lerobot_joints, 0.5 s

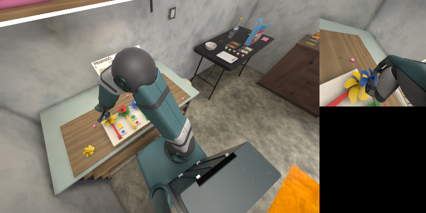R joints -32 23 122 -2 0, 486 284 114, 0 0 -100, 85 53 0, 4, tips 17 33 106, 18 59 108, 7 45 63. Torso joints 613. Base. Camera 1 138 752, 48 -27 -84, -49 -87 0
{"j1.pos": -32.0, "j2.pos": 23.1, "j3.pos": 122.4, "j4.pos": -2.3, "j5.pos": -0.1, "grip.pos": 4, "thumb_x.pos": 17.3, "thumb_y.pos": 33.1, "thumb_z.pos": 106.5, "index_x.pos": 18.2, "index_y.pos": 58.5, "index_z.pos": 108.2, "middle_x.pos": 6.8, "middle_y.pos": 45.0, "middle_z.pos": 62.6, "t1.pos": 612.7, "forward.pos": 0.0, "left.pos": 0.0, "turn_left.pos": 0.0}

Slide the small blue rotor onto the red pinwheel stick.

{"j1.pos": -31.9, "j2.pos": 26.4, "j3.pos": 122.8, "j4.pos": -6.0, "j5.pos": -0.1, "grip.pos": 0, "thumb_x.pos": 17.9, "thumb_y.pos": 39.1, "thumb_z.pos": 104.0, "index_x.pos": 18.9, "index_y.pos": 52.8, "index_z.pos": 105.5, "middle_x.pos": 6.8, "middle_y.pos": 45.0, "middle_z.pos": 62.5, "t1.pos": 612.7, "forward.pos": 0.0, "left.pos": 0.0, "turn_left.pos": 0.0}
